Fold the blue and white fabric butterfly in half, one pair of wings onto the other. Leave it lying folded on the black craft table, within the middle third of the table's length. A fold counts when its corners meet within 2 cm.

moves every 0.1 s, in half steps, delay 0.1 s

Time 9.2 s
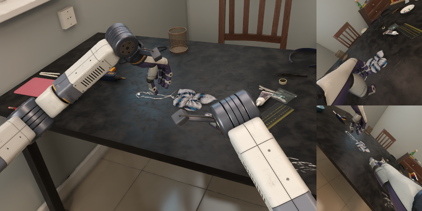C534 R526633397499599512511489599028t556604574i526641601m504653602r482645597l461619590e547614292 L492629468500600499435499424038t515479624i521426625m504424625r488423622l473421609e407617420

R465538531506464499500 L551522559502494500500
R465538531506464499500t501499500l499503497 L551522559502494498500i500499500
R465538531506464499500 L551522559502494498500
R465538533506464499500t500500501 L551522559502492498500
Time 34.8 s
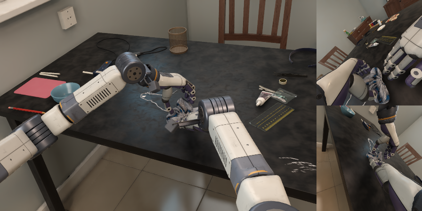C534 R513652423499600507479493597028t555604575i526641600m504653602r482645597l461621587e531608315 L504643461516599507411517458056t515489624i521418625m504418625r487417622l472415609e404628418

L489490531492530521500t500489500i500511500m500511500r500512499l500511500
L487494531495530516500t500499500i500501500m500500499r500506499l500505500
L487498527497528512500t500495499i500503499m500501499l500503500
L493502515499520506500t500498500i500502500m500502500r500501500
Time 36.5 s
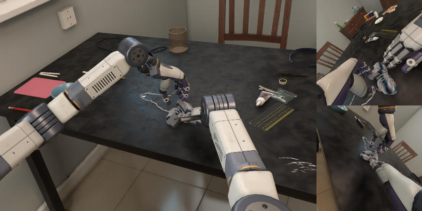C534 R517653430499599510487490599028t555604575i526641600m504653602r482645597l461621587e525608320 L500641466502600502412503452035t515478624i521429625m504428625r487428621l472426609e409622419

R515504530506510501500 L499498488502460498500e486502501
R517502530504510498500 L499500488502460496500
R515500530504510498500 L499500486502460496500
R515502530504510500500 L499502488500460498500
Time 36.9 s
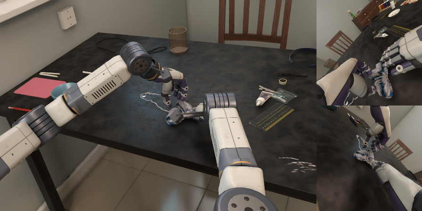C534 R520653435499599513493487599028t555604575i526641600m504653602r482645597l461621587e521608323 L500641464504600504426505433035t515478624i521429625m504428625r487428621l472426609e408622419

R515502530506510501500 L499500488502460498500
R514508525504508500500 L501506490502468498500
R507514515 L501518494
R502522504 L500528498
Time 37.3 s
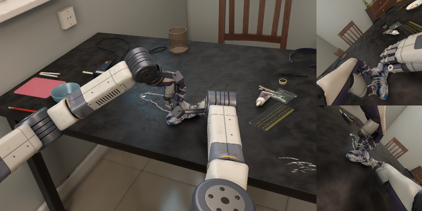C534 R523655441499599515499485599028t555604575i526641600m504653602r482645597l461621587e512608329 L500642462504600506445507417035t515478624i521429625m504428625r487428621l472426609e409624418

R500526500 L500532500498500500500
R500524500 L500530500
R500520500 L500526500
R500516500 L500520500
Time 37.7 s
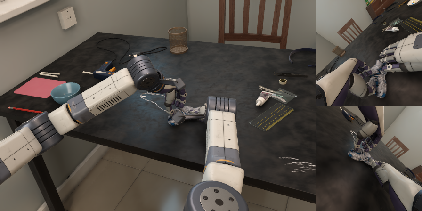C534 R523659441500599515499485599028t555604575i526641600m504653602r482645597l461621587e511610329 L500647462504600505445507417035t515478624i521429625m504428625r487428621l472426609e408626418

R502514500 L500518500
R500510500 L500512500
Ri501503496
Ri501500499
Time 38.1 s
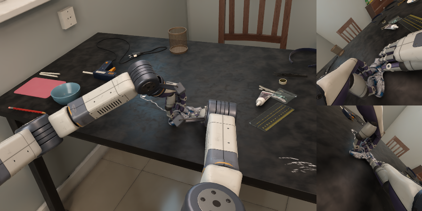C534 R523661441500599515499485599028t555604575i526641600m504653602r482645597l461621587e510611330 L500650462504600505445507417035t515478624i521429625m504428625r487428621l472426609e408628417

Ri501501498
hold
Ri501504493 Lt500503500i500497500m500497500r500496500l500496500
Ri501505492 L502500500502510500500t500504500
R498500498i500502495 L504500500502520500500t500504500
R496500498i500501498 L506500501500526500500t500503500i500499500
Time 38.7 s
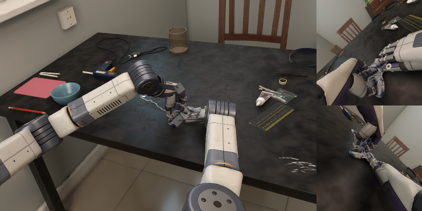C534 R523661441500599516499484599029t555604575i527643598m504653602r482645597l461621587e511612329 L500650462504600506442507419040t515481624i521426625m504426625r487425621l472423609e407628417

R496500498 L506500501500526500500
L506500501500526500500
R496500498 L504500498500526498500
R496500498 L504500498500526498500
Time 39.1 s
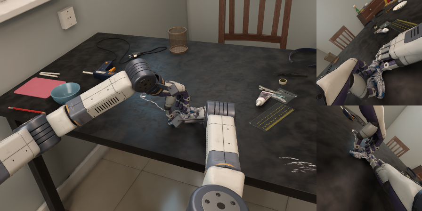C534 R522661441500599515499485599029t555604575i527644596m504653602r482645597l461621587e512612329 L501650462505600505430507429042t515482624i521426625m504425625r487424621l472423609e406627417

R496500498 L506500499500524498500t500499500
L504500500500516500500
L502500500
hold
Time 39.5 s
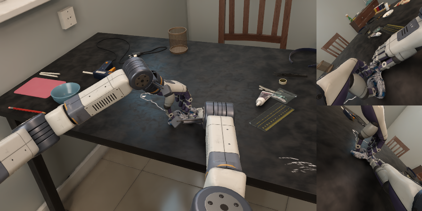C534 R522661440500599515499485599029t555604575i527644596m504653602r482645597l461621587e513612328 L502650461506600504420508441041t515482624i521426625m504425625r487424621l472423609e405627418

hold
R502492498500500496500
R504484496501500490500
R513482491498500482500
R518490484496498476500e530476485
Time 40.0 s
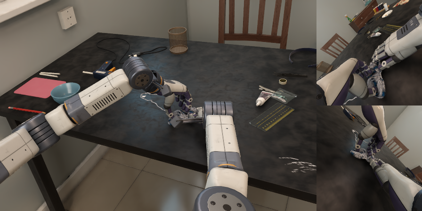C534 R522659440504599516498484599029t555604575i527644596m504653602r482645597l461621587e516611327 L502650461506600504420508441041t515482624i521426625m504425625r487424621l472423609e406627418

R520498482494496473500e527480487 Le496494502
R515506485496494478500
R509512493
R502514496
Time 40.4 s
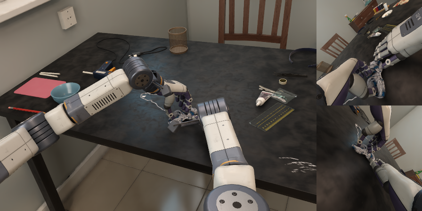C534 R526659437519597513493488599029t555604575i527644596m504653602r482645597l461621587e519608324 L502650461506600504420508441041t515482624i521426625m504425625r487424621l472423609e405626418

R500512498
hold
hold
Ri500499501
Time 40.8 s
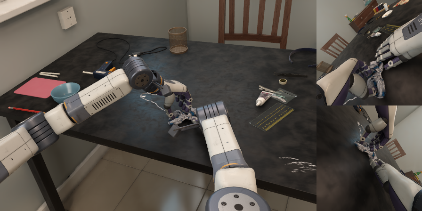C534 R526661436520597514493488599030t555604575i527644596m504653602r482645597l461621587e520609324 L502650461506600504420508441041t515482624i521426625m504425625r487424621l472423609e405626418

hold
Ri500499502
Lt500505500i500494500m500494500r500495500l500494500
L502500500502510498500
L504498500505518494500
L506498503505524494500
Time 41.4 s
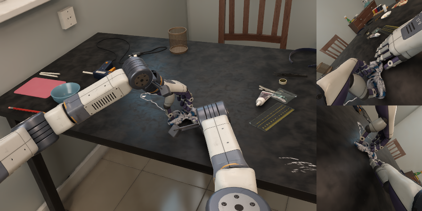C534 R526661436520597514493487599030t555604575i527644597m504653602r482645597l461621587e520609324 L503650461508600505416510446051t515486624i521420625m504420625r487420621l472417609e404627418

L506500503503524494500r500499500
L508500501500526498500
L508500501500526500500
Ri500498501 L508500501500524500500
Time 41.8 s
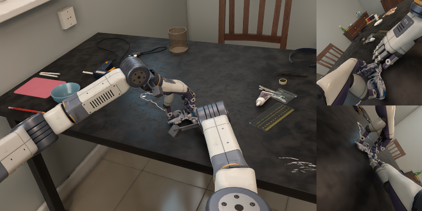C534 R526661436520597514493487599030t555604575i527644597m504653602r482645597l461621587e520609324 L504650462511599505409512461052t515487624i521420625m504420625r487419621l472417609e405626418

L508500501500524500500
L508500499500524500500
L508500499500526502500
L508502499500524502500
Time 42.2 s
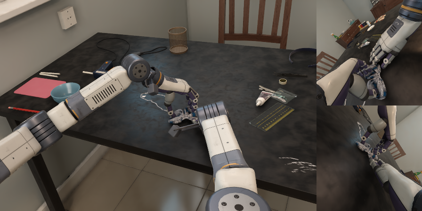C534 R526661436520597514493487599029t555604575i527643597m504653602r482645597l461621587e520609324 L506650461511599503403511477052t515487624i521420625m504420625r487419621l472417609e408626418

L508500499500522500500
L504500498500514500500
Ri500500501
hold
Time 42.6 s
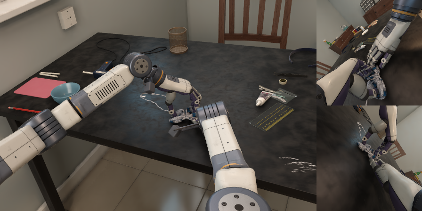C534 R526661436520597514493487599029t555604575i527643597m504653602r482645597l461621587e520609324 L507650461511599502401511487052t515487624i521420625m504420625r487419621l472417609e411625418

hold
L498502498500494500500t500506500i500494500m500494500r500494500l500495500
L499502494500488500500t500511500i500489500m500489500r500489500l501492499
Ri500499502 L497502494500484502500i500490500
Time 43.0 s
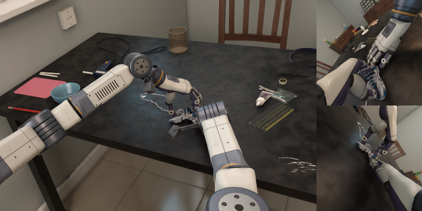C534 R526661436520597514493487599030t555604575i526644597m504653602r482645597l461621587e520609324 L507650461511599502402511484063t515492624i521414626m504414625r487413622l472411609e410625418

L497500494500482502500t500508500i500493500
L497500494498482502500t500505500l500497499
L499500492498484502500i500497500
Ri501499501 L499500492500484502500t500502500i500499500
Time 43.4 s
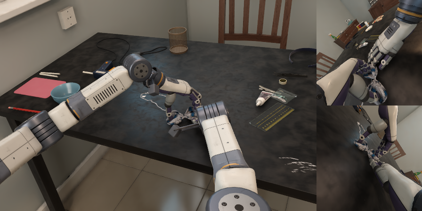C534 R526661436520597514493487599029t555604575i526644597m504653602r482645597l461621587e520609324 L506650459509600502404509472076t515499624i521408626m504409625r487408621l473407608e408626418

L499500492500484502500i500501500
Ri501499500 L499500492500482500500t500496500i500501500m500501500r500505500l500504501
L501502492500484500500t500491501i500503500m500502500
L501502492500484500500t500489500i500504500m500503500
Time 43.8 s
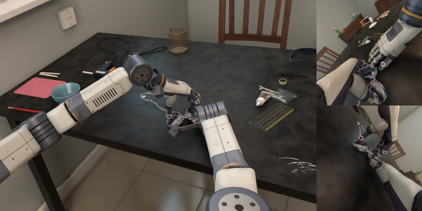C534 R526661436520597514493487599029t555604575i527644597m504653602r482645597l461622587e520609324 L506650458508600503408509463074t515498624i521408626m504409625r487411621l473409608e407626418

L501500492500484502500t500493500m500503500r500502500l500502501
L500500496m500503500r500503500l500503501
L500500498500496500500i500503500m500504500r500505500l500505500
Lr500505500l500505500
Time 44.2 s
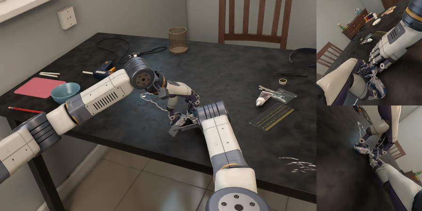C534 R526661436520597514493488599029t555604575i527643596m504653602r482645597l461622587e520609324 L506650457507600504411508455062t515490625i521412626m504414625r487416621l473414610e406627418

hold
Lm500502500r500503500l500502500
R502500498i500499501
R505498490
R508492479 Li500501500r500501500l500501500
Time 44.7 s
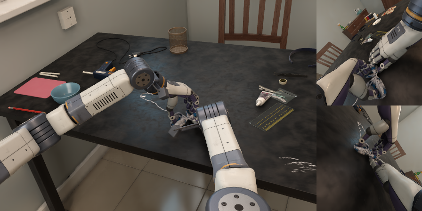C534 R527661436520597514493488599029t555604575i527643596m504653602r482645597l461622587e521609324 L506650457508600504411509455059t515489625i521414626m504416625r487420621l473418609e406627418

R503480466498498500500i500499501 Lm500501500
R494468459496498504500i500500501
R476456460491496505500i500501500 Lr500501500l500501500
R459454468489496505500
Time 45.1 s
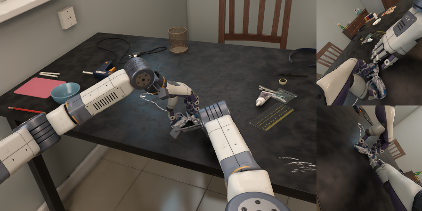C534 R527656429519598512492489599029t555604575i527643597m504653602r482645597l461622587e529605318 L506650457508600504411509455058t515489625i521415626m504417625r487421621l473419609e406627418

R447464485491498505500e502468500
R446484499493500505500 Le500494502
R459506508
R475516510
